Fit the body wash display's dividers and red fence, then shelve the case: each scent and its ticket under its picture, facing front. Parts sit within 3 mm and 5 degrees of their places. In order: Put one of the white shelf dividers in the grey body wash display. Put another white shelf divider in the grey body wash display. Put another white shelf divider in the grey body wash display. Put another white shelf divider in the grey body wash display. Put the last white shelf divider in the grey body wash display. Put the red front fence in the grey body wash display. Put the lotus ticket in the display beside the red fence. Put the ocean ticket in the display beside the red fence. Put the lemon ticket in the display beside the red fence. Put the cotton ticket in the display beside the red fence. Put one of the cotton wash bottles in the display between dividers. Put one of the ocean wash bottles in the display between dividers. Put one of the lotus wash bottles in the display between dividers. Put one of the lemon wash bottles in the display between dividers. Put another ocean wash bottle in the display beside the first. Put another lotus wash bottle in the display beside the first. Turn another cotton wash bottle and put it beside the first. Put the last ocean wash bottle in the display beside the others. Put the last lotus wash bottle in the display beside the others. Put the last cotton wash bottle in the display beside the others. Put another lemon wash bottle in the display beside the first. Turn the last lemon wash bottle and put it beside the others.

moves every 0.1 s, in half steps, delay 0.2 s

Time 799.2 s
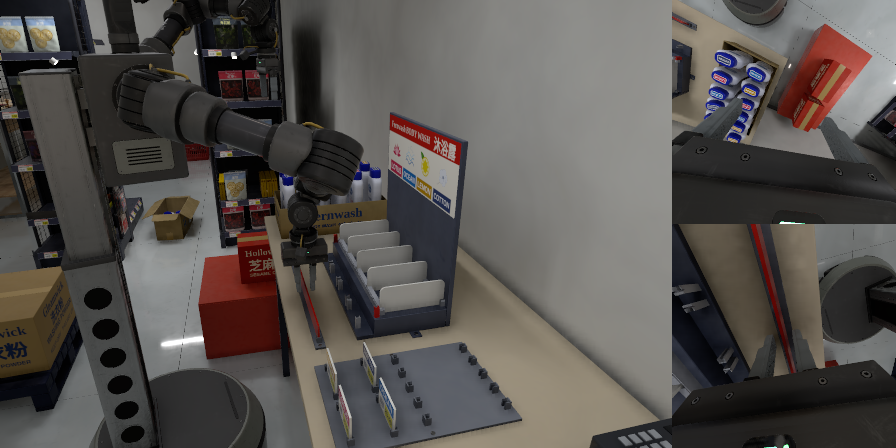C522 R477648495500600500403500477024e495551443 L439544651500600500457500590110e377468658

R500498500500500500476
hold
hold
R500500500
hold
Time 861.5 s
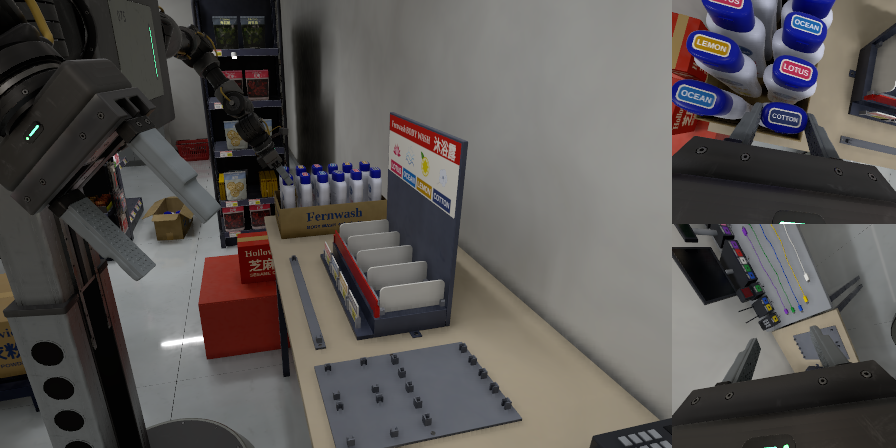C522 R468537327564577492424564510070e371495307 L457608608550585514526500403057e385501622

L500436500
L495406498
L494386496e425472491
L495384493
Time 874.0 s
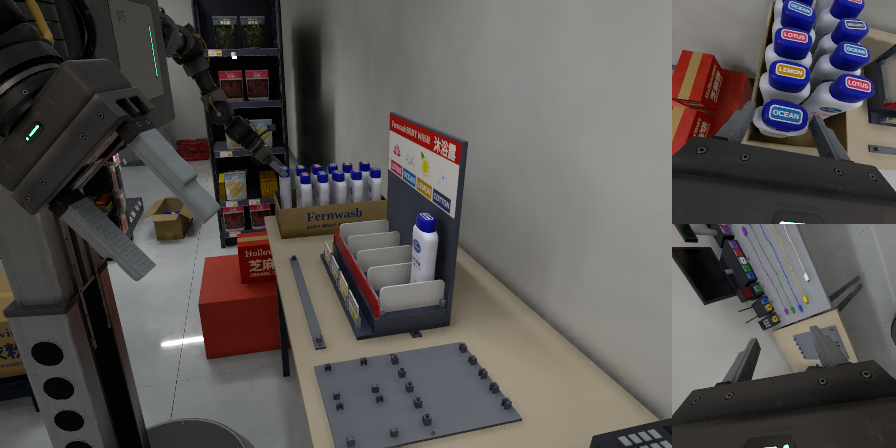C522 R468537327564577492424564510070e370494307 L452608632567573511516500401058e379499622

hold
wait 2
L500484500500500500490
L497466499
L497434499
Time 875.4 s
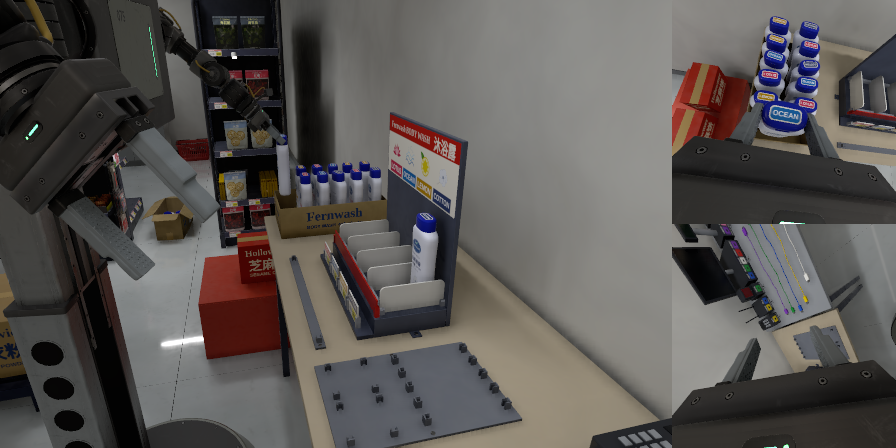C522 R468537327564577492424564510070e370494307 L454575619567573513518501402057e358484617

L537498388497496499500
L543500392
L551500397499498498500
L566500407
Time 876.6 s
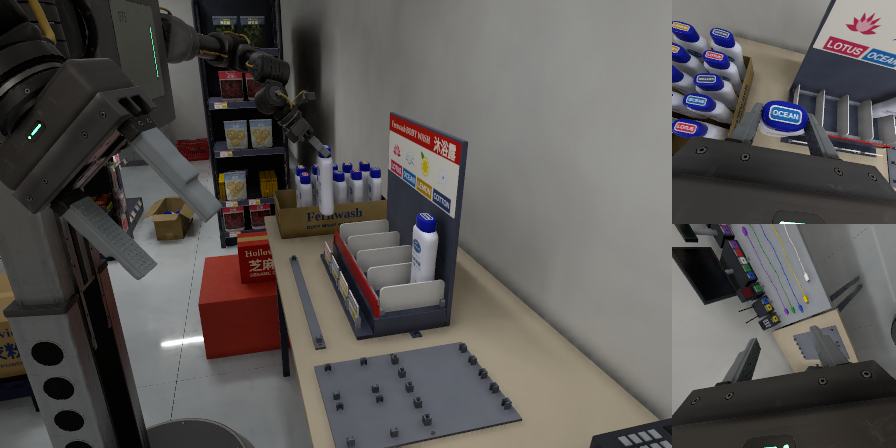C522 R468537328564577491424564510070e371495307 L495575565567573514521500402057e427507613

L587498428e608502424
L589496426e596502423
L587498426e583504423
L587498428e574504421
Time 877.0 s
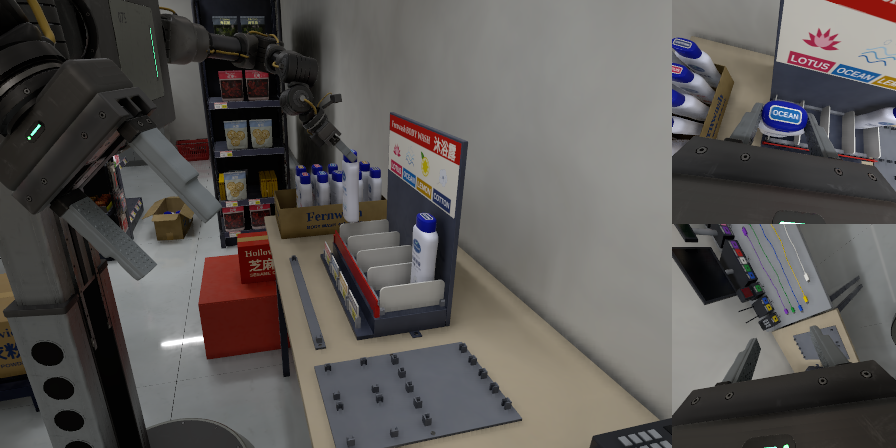C522 R468537328564577491424564510070e371494307 L513575550567573515522500402057e450508598

L587498428e567504421
L582498426e561504421
L570500429
L549504444
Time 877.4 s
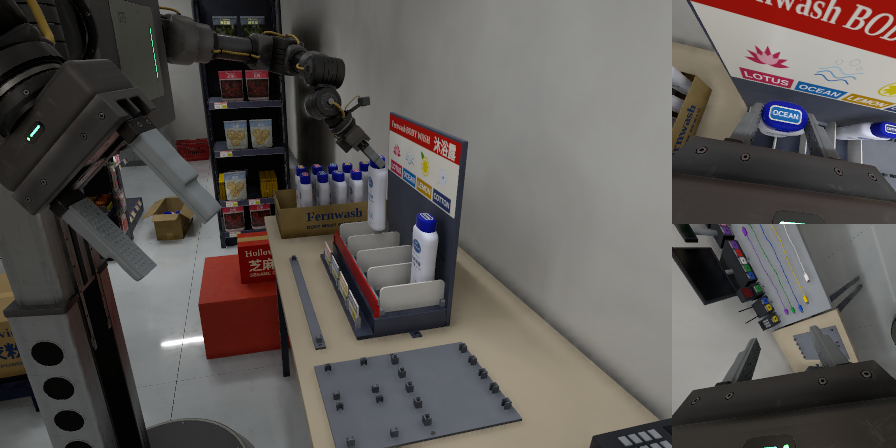C522 R468537327564577492424564510070e371495307 L531576535567573515522500402057e464508582

L528502463
L510500483
hold
hold
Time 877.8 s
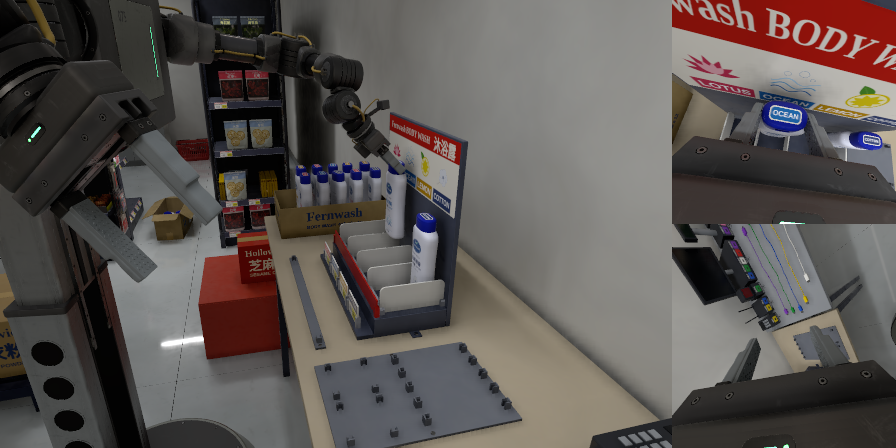C522 R468537327564577492424564510070e371494307 L538577526567573514522499402057e470510573

hold
hold
hold
hold
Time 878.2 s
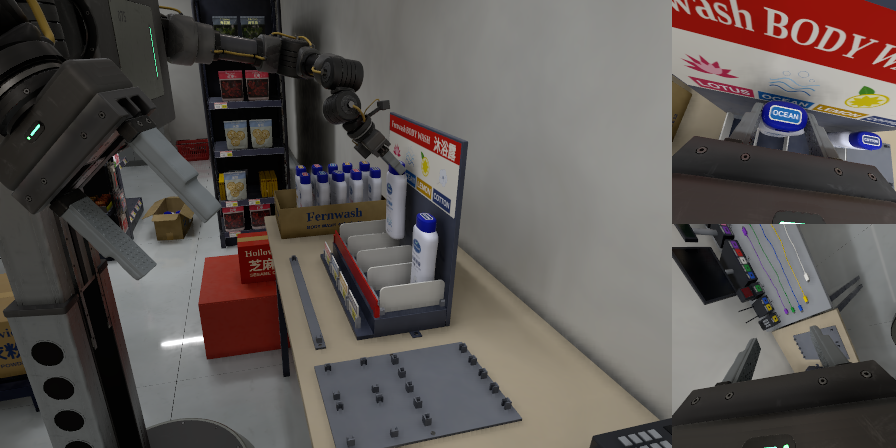C522 R468537328564577492424564510070e371494307 L538577527567573514521499402057e470510573

hold
hold
hold
L498506501
L498514501
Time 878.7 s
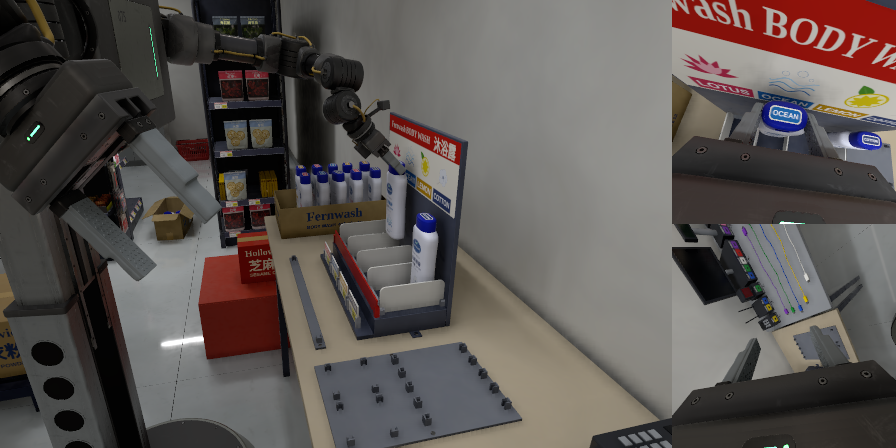C522 R468537327564577492424564510070e370494307 L538577527567573514521499402057e470510573

L498524501
L498532501
L497544499502500499500
L497554499
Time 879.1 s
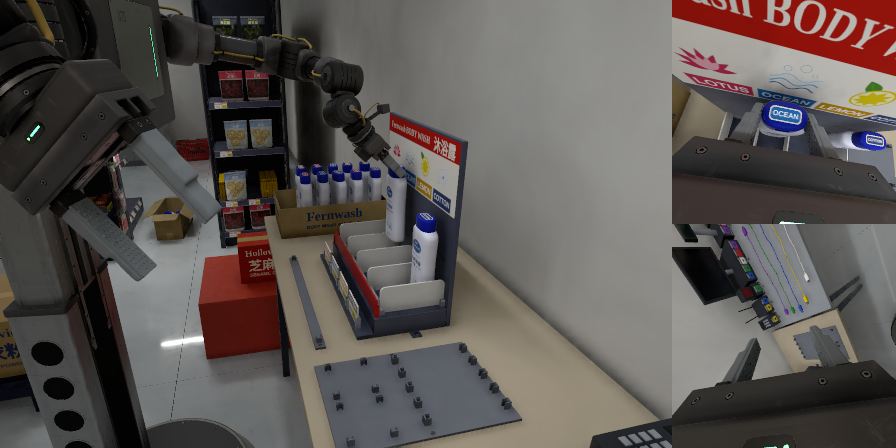C522 R468537327564577492424564510070e370494307 L538582527567573514522500402057e469513574

L497558499
L498552501
L498538501
L497524499
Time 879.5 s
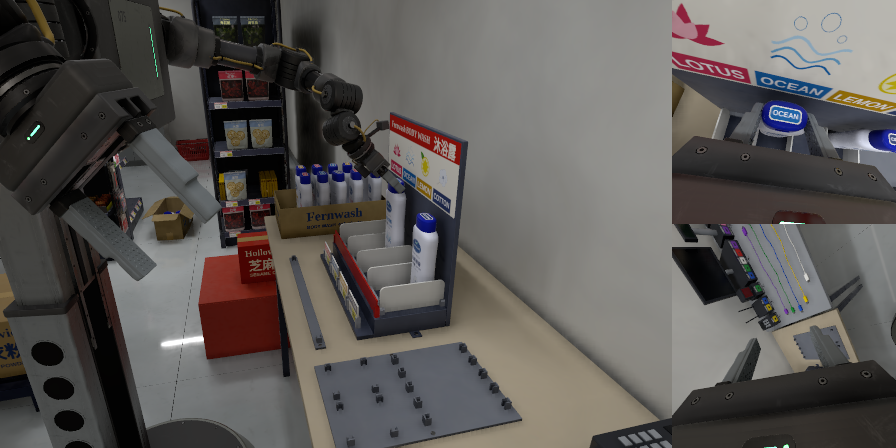C522 R468537327564577492424564510070e370494307 L538592527567573515522500402057e468519573

hold
L497500499
hold
hold
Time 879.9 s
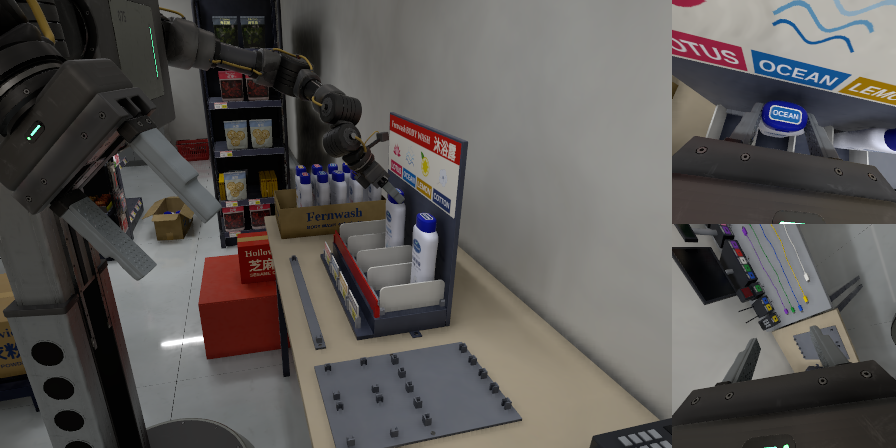C522 R468537327564577492424564510070e371494307 L538596527567573515522500402057e467521572

hold
L500502500498500501515
hold
hold
hold
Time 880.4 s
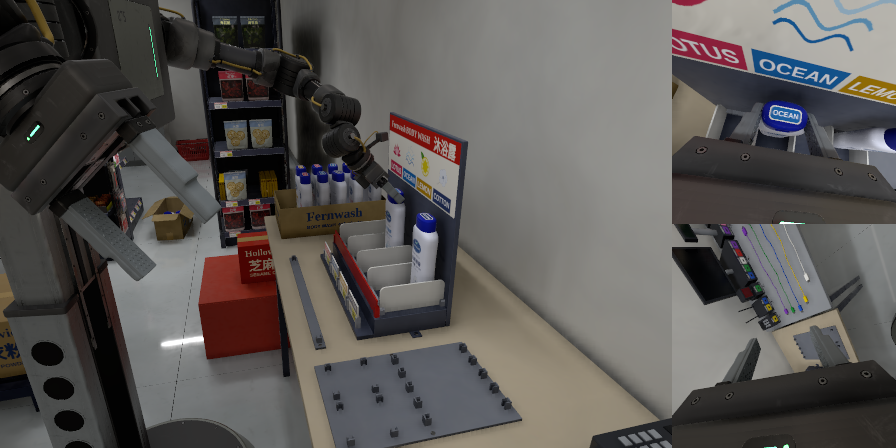C522 R468537327564577492424564510070e371494307 L538596527567573515522500402072e467521573

L496492500
L488480498
L477458501e500478506
L458436504e500468515
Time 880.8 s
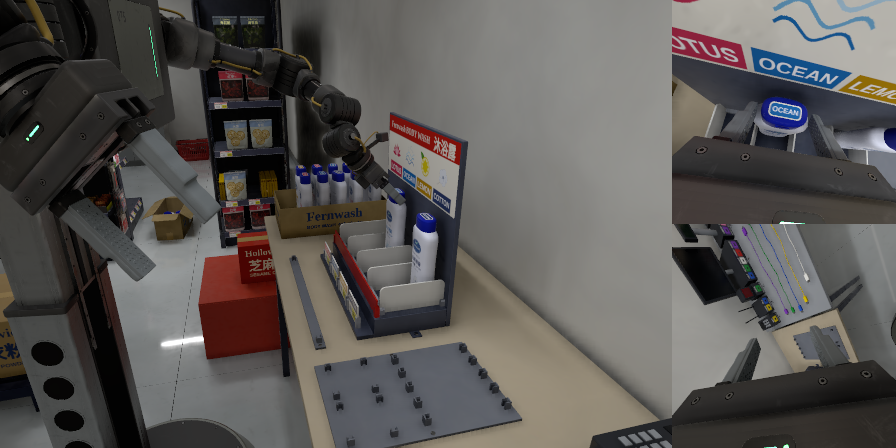C522 R468537327564577492424564510070e370494307 L537596527567573515522500402072e467520573

L443436525
L432460555
L428488579
L426502590
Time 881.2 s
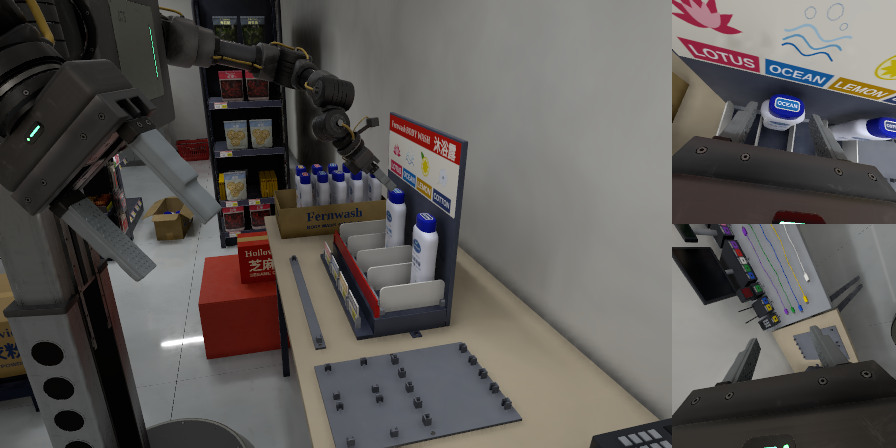C522 R468537327564577492424564510070e371495307 L527584531567573514521499402072e464515581

L427504592
L428504589
L429504587
L428506589
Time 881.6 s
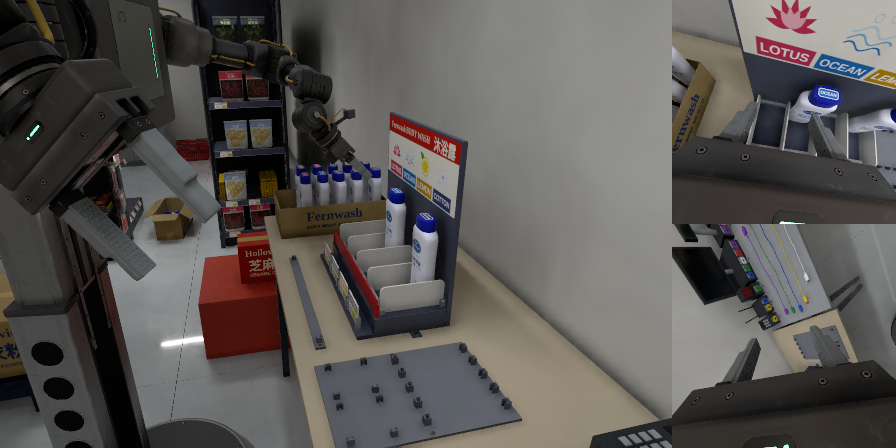C522 R468537328564577492424564510070e371495307 L514584547567573514522499402072e448514598

L430508589
L428512589500502500500
L429516587500502500510
L430520589
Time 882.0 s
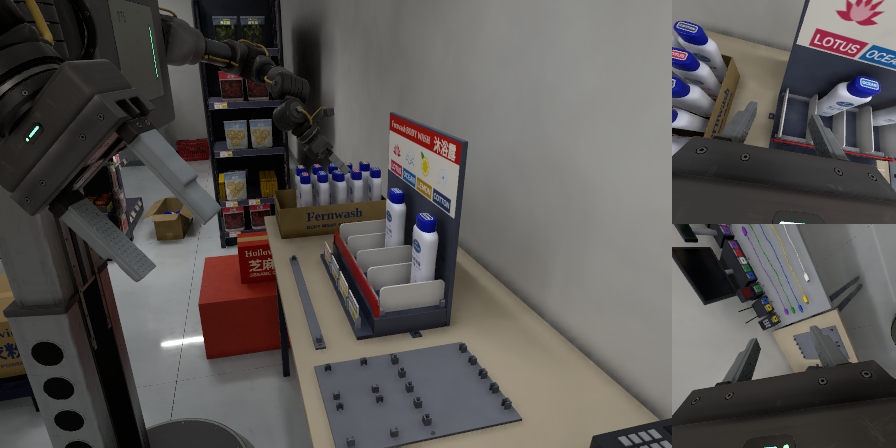C522 R468537327564577492424564510070e370495307 L500586565567573515522500402072e423513614

L431522586
L433522585
L431522586
L433522585500502500500
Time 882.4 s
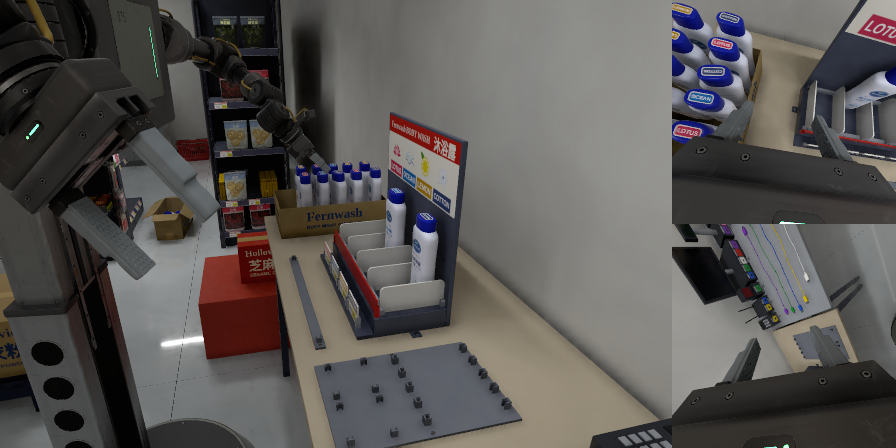C522 R468537327564577492424564510070e370495307 L486590583567573515521500402082e399508621

L433524585
L434524583
L442520571
L460514551
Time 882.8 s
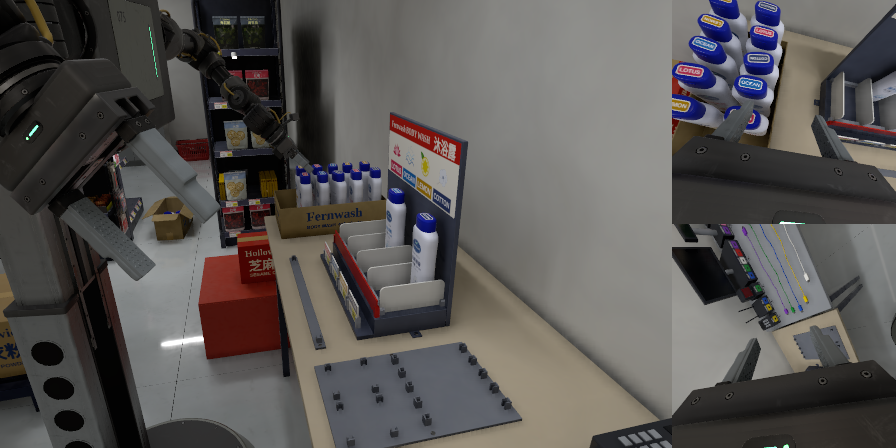C522 R468537327564577492424564510070e371495307 L472595601567573514520500402082e385501622

L477508529
L492504512
hold
hold
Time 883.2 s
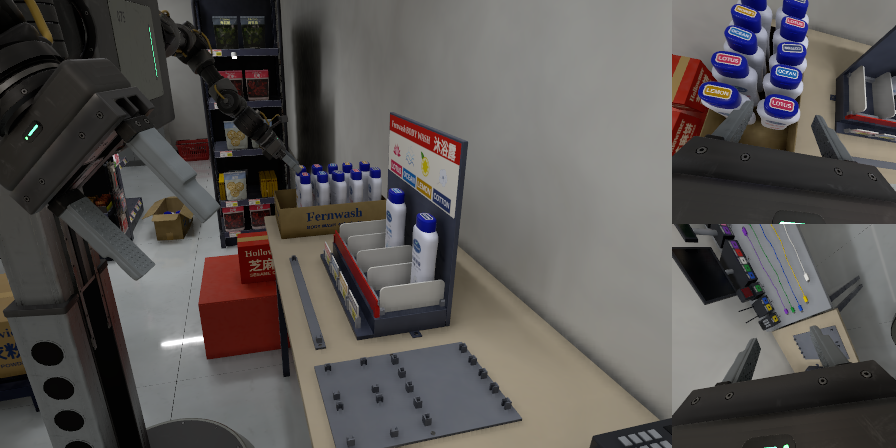C522 R468537327564577492424564510070e371494307 L465597610567573514520500402082e381498622

hold
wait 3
L507510501
L514522503500502500500
L521536504
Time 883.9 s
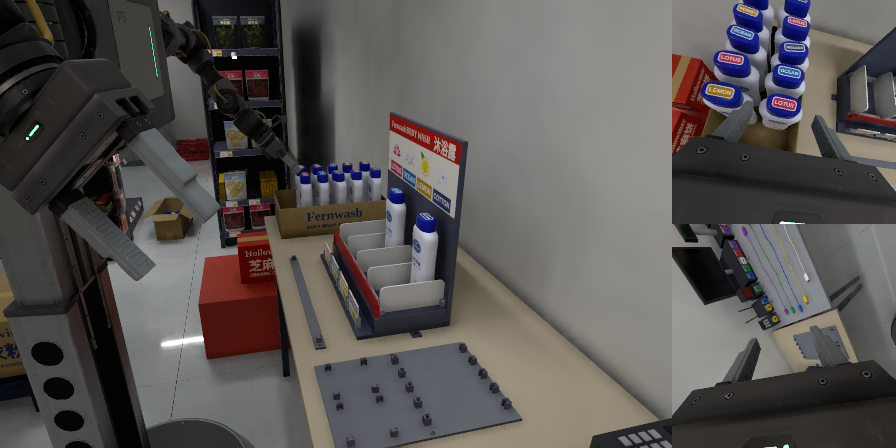C522 R468537327564577492424564510070e371494307 L465597610567573514520500402082e382499622

L528544506
L528542506
L521530504
L510514503500500500500
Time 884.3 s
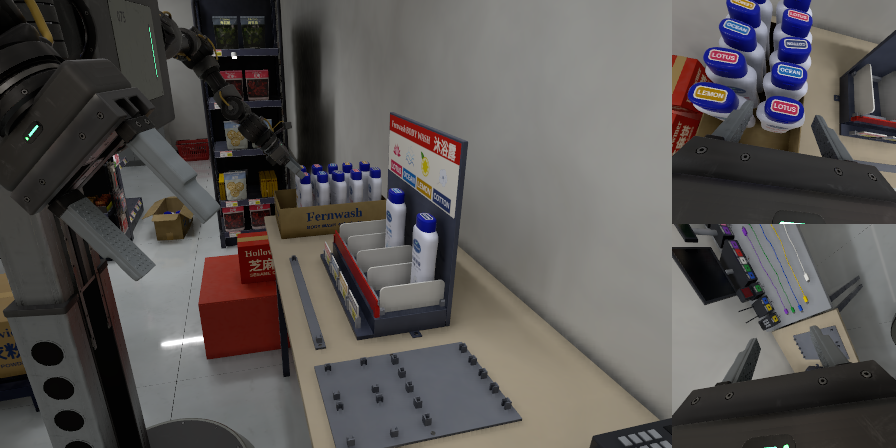C522 R468537327564577492424564510070e371495307 L470605611567573513519500402082e388505622

hold
hold
L500500500500500500469
L500500500
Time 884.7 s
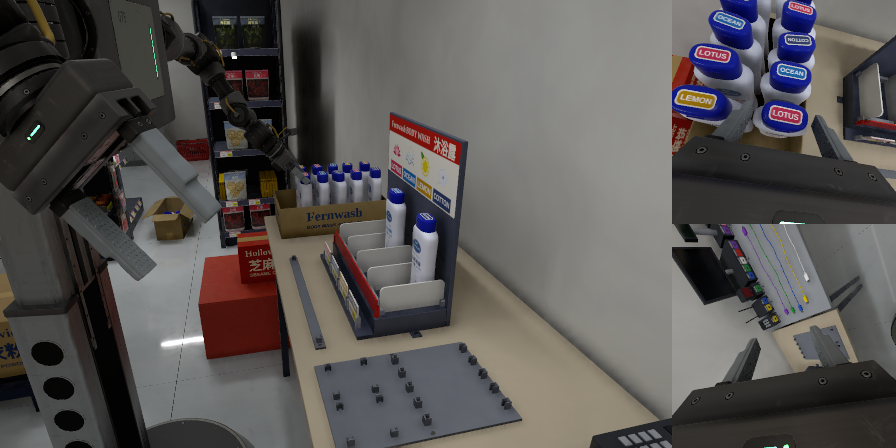C522 R468537327564577492424564510070e371494307 L472608611567573513519500402082e390507622

hold
hold
hold
hold
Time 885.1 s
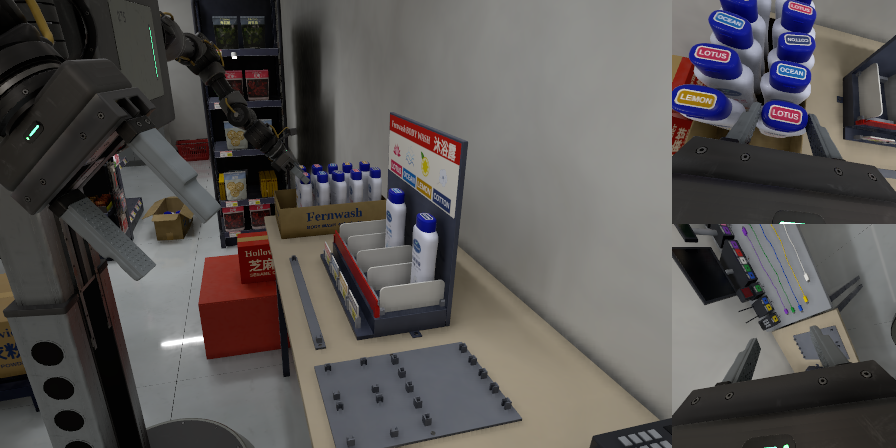C522 R468537327564577492424564510070e371494307 L472608611567573513519500402058e390507622

hold
L500500500500500500490
hold
hold
hold
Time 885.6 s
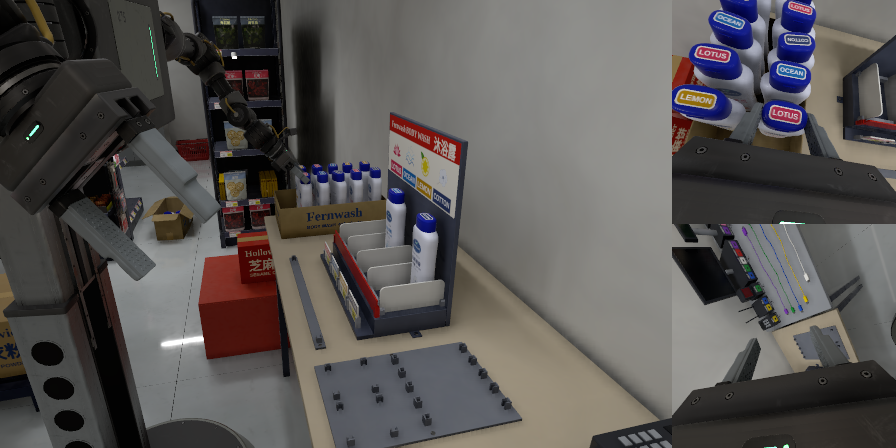C522 R468537327564577492424564510070e371494307 L472608611567573513519500402057e390507622

hold
L498484501
L498466501
L498432501
L495402498
L493384499
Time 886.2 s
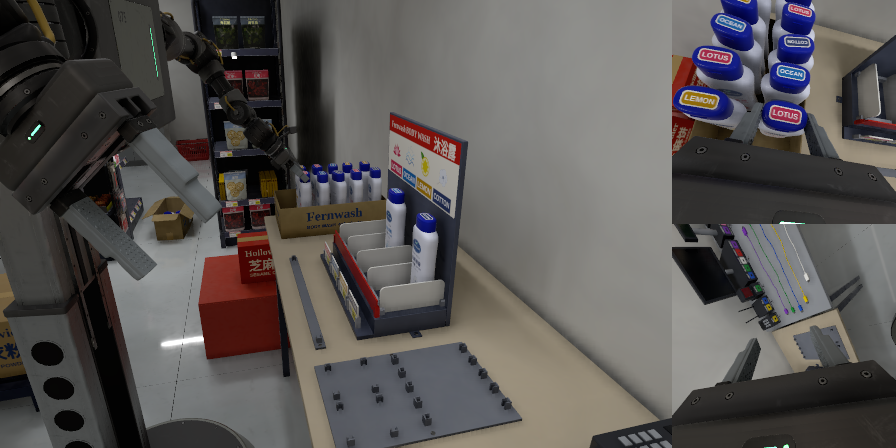C522 R468537328564577492424564510070e371495307 L471604612566574513519500402057e386503622

Re502500499 L495382493e438452495
L506396472501498497500
L519418445501496497500
L535454417499496498500
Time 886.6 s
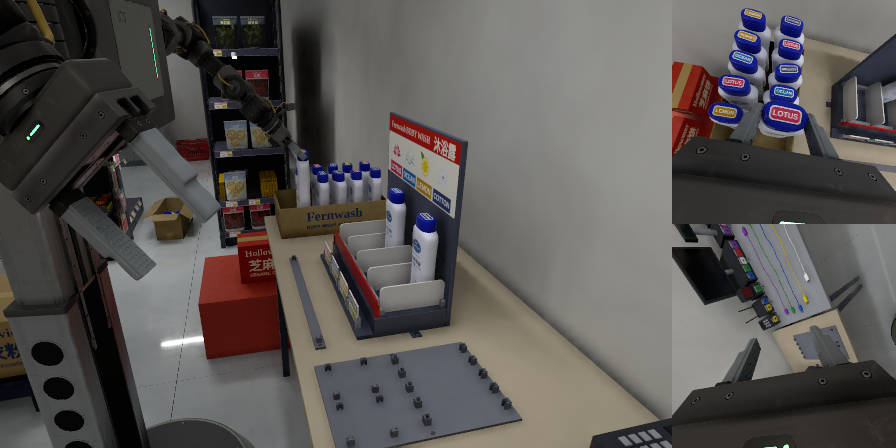C522 R468537327564577492424564510070e371495307 L470582611566574513520500402057e375493621

L548482401
L556498393499498498500e603546504
Re500502500 L559500394499498498500e621546496
L562500397
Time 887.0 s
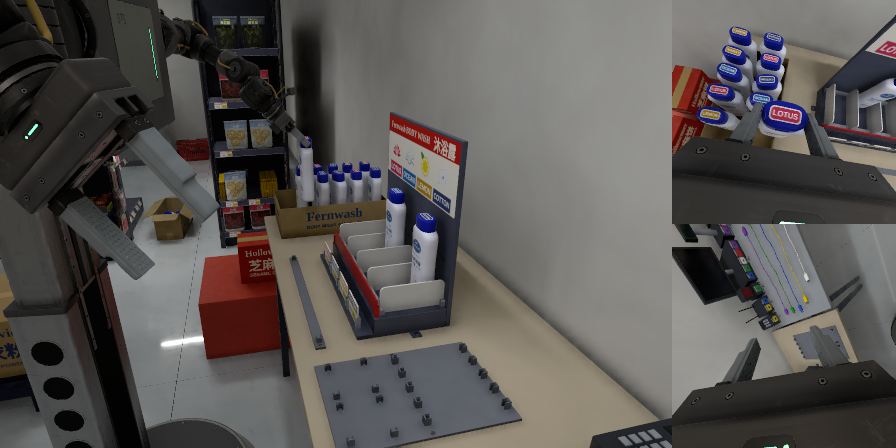C522 R468537328564577492424564510070e370494307 L477574594566573515522501402057e388499622

L565500398
L576498409
L587498422
L598498439
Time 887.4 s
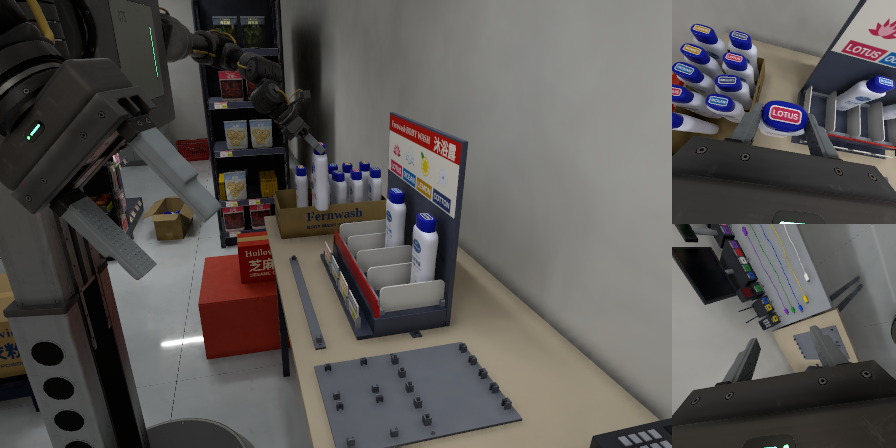C522 R468537328564577492424564510070e371495307 L489575574566573516523500403057e417507617

L604498454
L609496465e582506452
L608498467e573506451
L601500462e571506446
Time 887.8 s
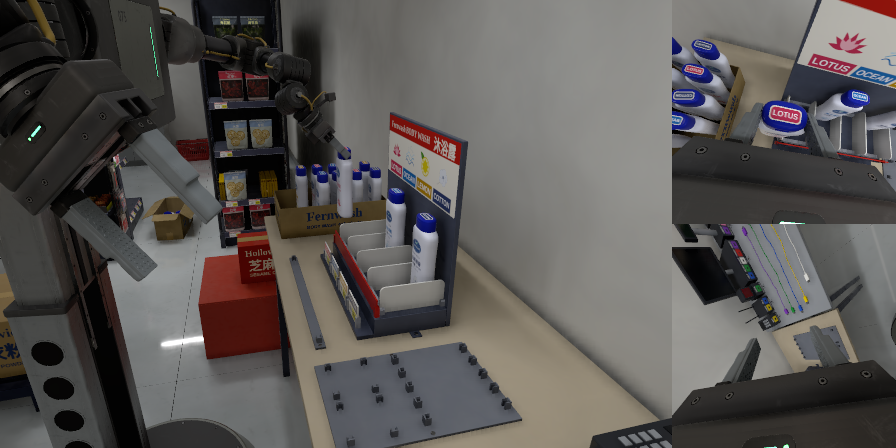C522 R468537327564577492424564510070e371495307 L513575561566573516523500403057e439510606

L587502454e566506445
L562502456
L533502465
L512500482
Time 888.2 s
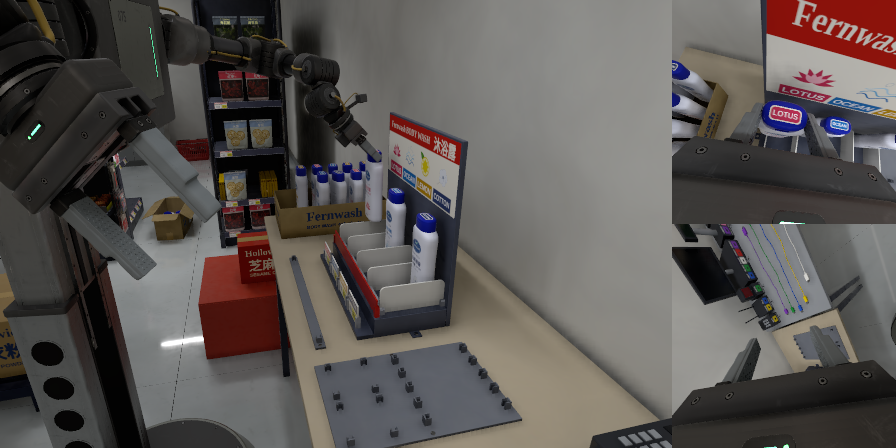C522 R468537327564577492424564510070e371495307 L531576552566573516523500403057e453511595

hold
hold
hold
hold
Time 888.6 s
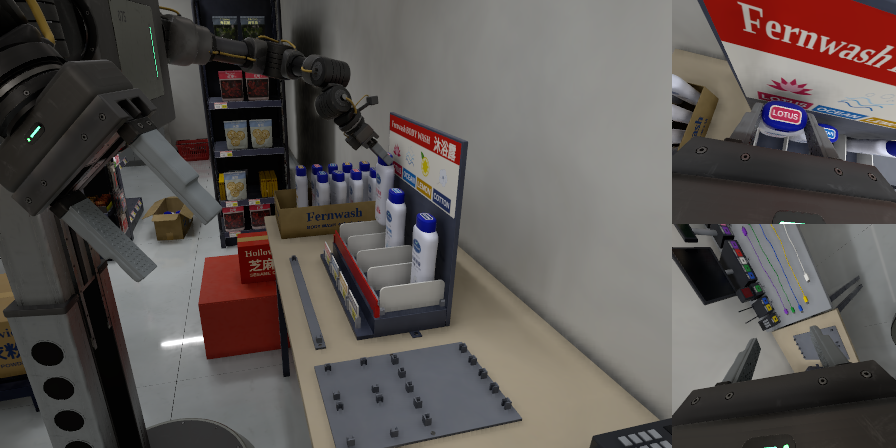C522 R468537327564577492424564510070e371495307 L533576550567573516523500403057e455512593

hold
hold
hold
hold
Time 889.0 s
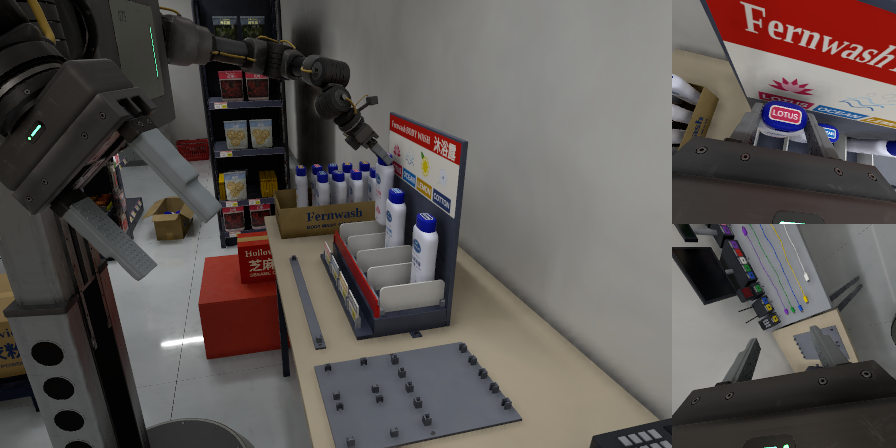C522 R468537327564577492424564510070e371495307 L533577550567573515523500403057e455512593

hold
L499506498
L499516498
L499526498
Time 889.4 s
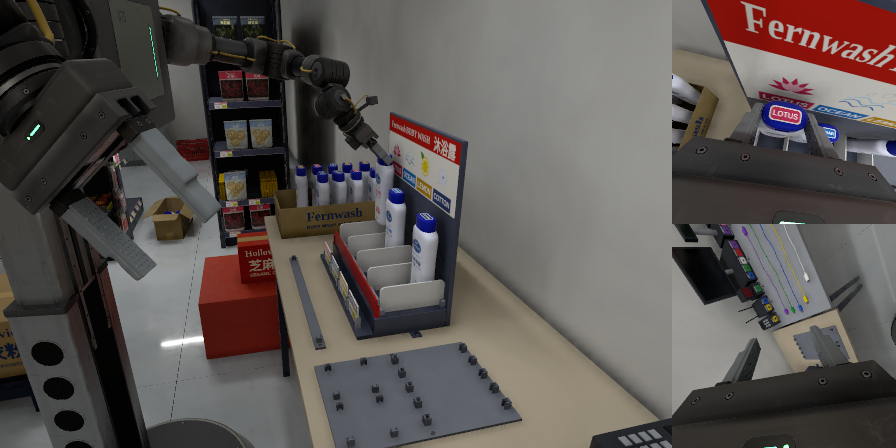C522 R468537328564577492424564510070e371495307 L533577550567573515523500403057e454512593

L497530499
L497542499
L497554499
L498558501
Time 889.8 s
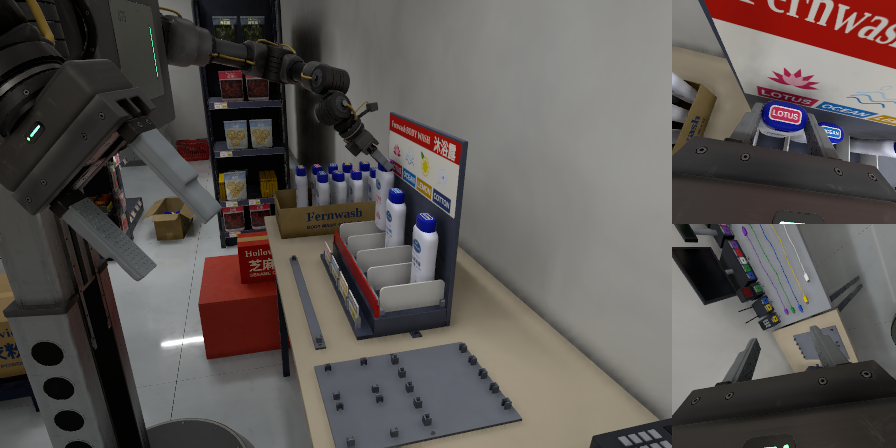C522 R468537327564577492424564510070e371495307 L533584550567573516523500403057e454516593

L498552501
L497538499
L497522499
L499508498
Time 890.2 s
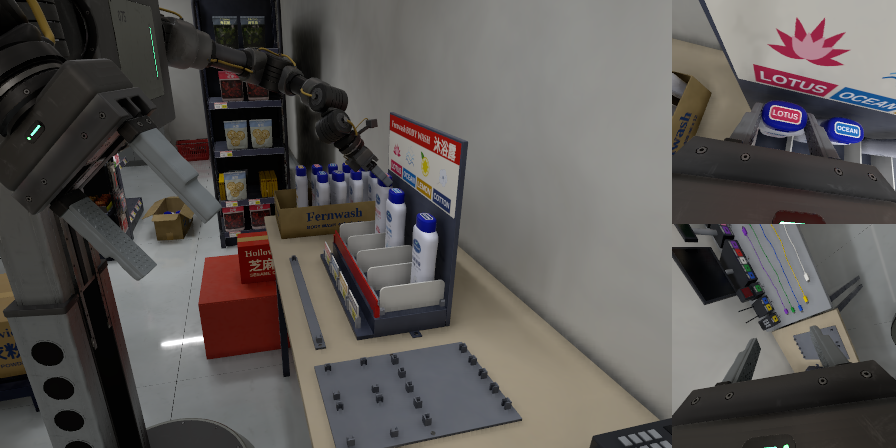C522 R468537327564577492424564510070e371495307 L533594550567573516523500403057e452522592

hold
L497500499
hold
hold
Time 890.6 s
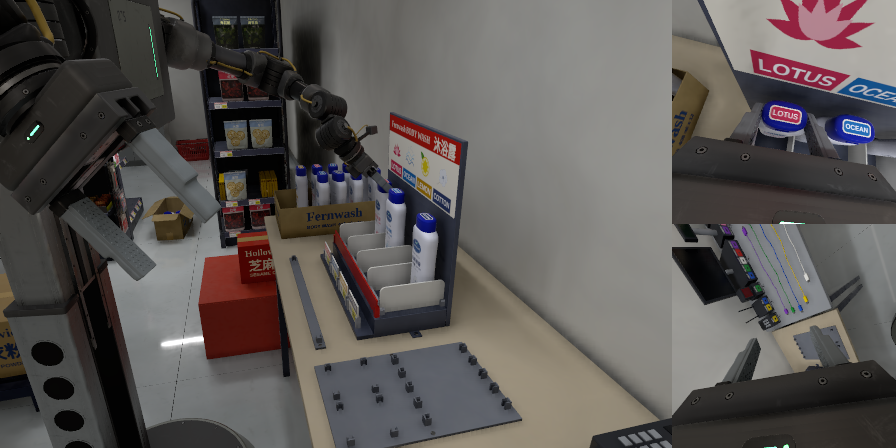C522 R468537327564577492424564510070e371495307 L533596550567573516523500403057e452523591

L500502500500500500515
hold
hold
hold
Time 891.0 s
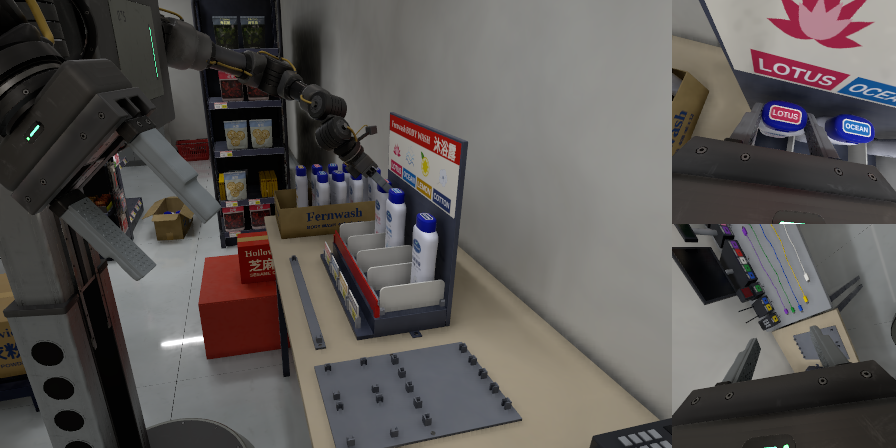C522 R468537327564577492424564510070e371495307 L533596550567573516523500403069e452523591

L496492500
L488478498
L475458502
L457438505e488466524
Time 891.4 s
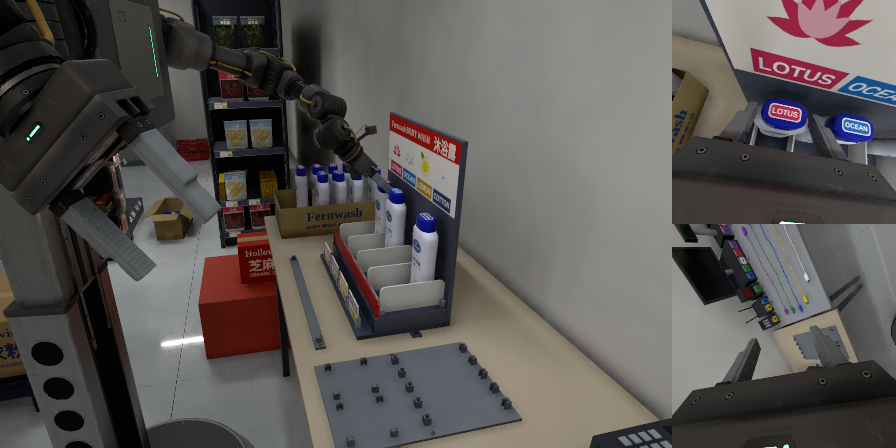C522 R468537327564577492424564510070e371495307 L531594550567573516523500403072e452522592

L441440526
L434462555
L429490580
L427506592
